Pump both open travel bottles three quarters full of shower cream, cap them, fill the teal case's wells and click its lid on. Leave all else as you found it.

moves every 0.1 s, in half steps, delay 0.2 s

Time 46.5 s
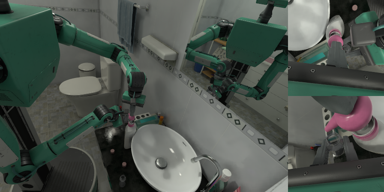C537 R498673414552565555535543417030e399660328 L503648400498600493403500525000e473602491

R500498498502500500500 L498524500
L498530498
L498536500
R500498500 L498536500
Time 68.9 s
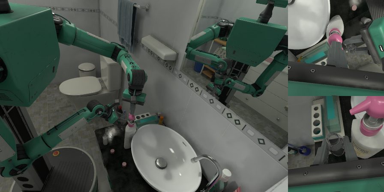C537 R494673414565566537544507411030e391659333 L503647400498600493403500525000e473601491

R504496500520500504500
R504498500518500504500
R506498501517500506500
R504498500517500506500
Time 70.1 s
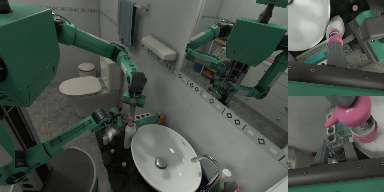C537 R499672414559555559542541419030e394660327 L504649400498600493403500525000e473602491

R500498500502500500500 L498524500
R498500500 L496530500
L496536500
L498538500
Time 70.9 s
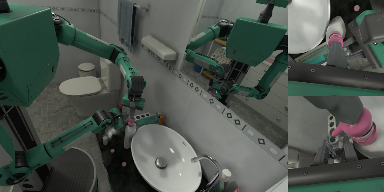C537 R500672414559554560542543420030e395660326 L504654400499600492403501525000e472604490

L496490500
L496474500
L496474500
L496496500
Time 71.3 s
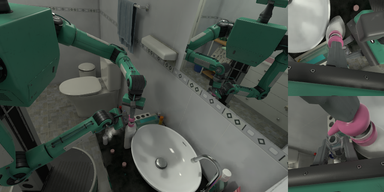C537 R500673414559554560542544420030e395660326 L504652400498600493403500525000e472604490

L498520500
L498530500
L498536500
L498536500
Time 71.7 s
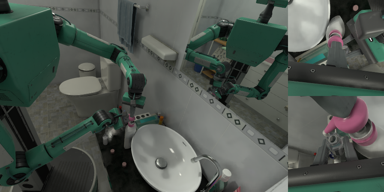C537 R500672414559554560542544420030e395660326 L503651400498600493403500525000e472603491

L498536500
L498530500
L498528500
R502500498 L498510500
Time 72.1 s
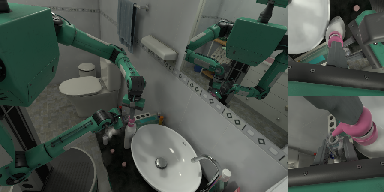C537 R500672415559554560542543420030e395660326 L503654400499600492403501525000e471605490

L498490500e506490501
L498474500
L496472500
L496496500
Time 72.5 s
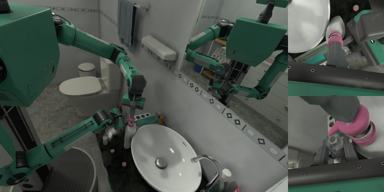C537 R500673414559554560542544420030e395660326 L504652400498600493403500525000e472604490

L498520500
L498530500
L498536500
L498538500
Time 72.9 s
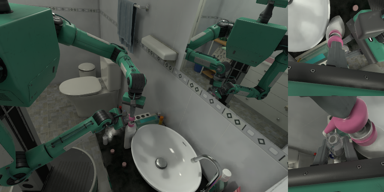C537 R500672414559554560542544420030e395660326 L503652400498600493403500525000e472603491

L498536500
L498530500
L498528500
L498510500
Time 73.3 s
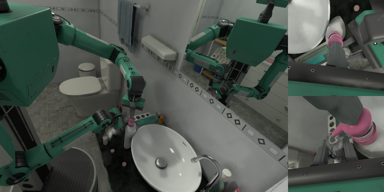C537 R500672414559554560542543420030e395660326 L503654400499600492403501525000e472604491

L498490500
L498474500
L498472500
L498496500
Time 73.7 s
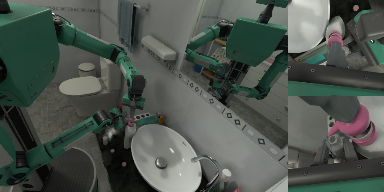C537 R500673414559554560542544420030e395660326 L503652400498600493403500525000e472604491

L498520500
L496530500
L496534500
L496536500
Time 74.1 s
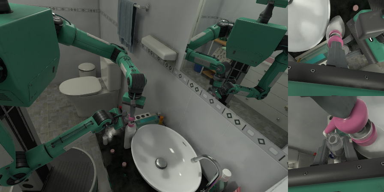C537 R500672414559554560542544420030e395660326 L504651400498600493403500525000e472603491

L496536500
L496530500
L496528500
L496510500
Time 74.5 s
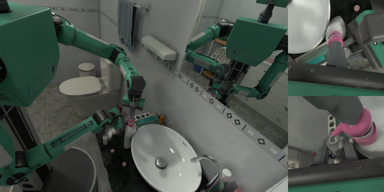C537 R500672414559554560542543420030e395660326 L504654400499600492403501525000e472604491

L496490500
L496474500
L496472500
L498496498
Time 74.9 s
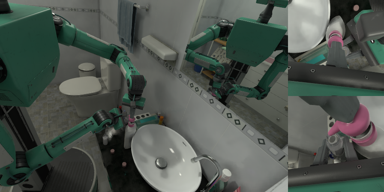C537 R500673414559554560542544420030e395660326 L504652400498600493403500525000e472604491

L498520498
L496530500
L496534500
L498536500
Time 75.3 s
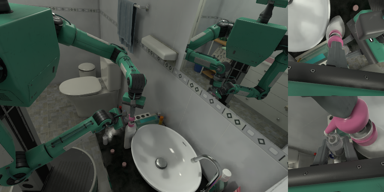C537 R500672414559554560542543420030e395660326 L504651400498600493403500525000e472603490

L498536500
L496530500
L496528500
L498510500
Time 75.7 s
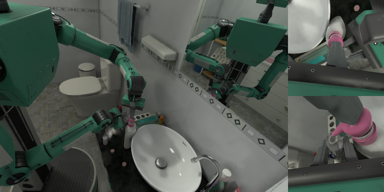C537 R500672414559554560542543420030e395660326 L504654400499600493403501525000e471605490

L498490500e506490501
L496474500
L496470500
L498482498
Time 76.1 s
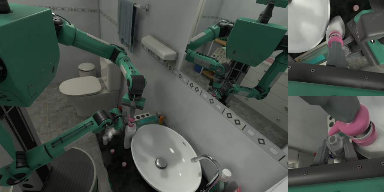C537 R500672414559554560542544420030e395660326 L504652400498600493403500525000e472604491

L498492498
hold
hold
L498512500
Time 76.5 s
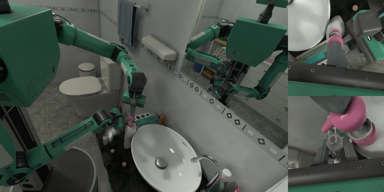C537 R500672414559554560542544420030e395660326 L504649400498600493403500525000e473602491

L498526500
L498534500
L498536500
L498536500
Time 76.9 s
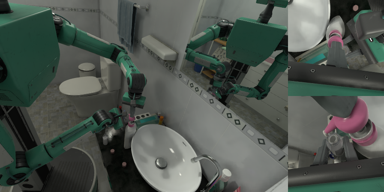C537 R500672414559554560542544420030e395660326 L504651400498600493403500525000e473603491

L498536500
L496532500
L496528500
L498510500
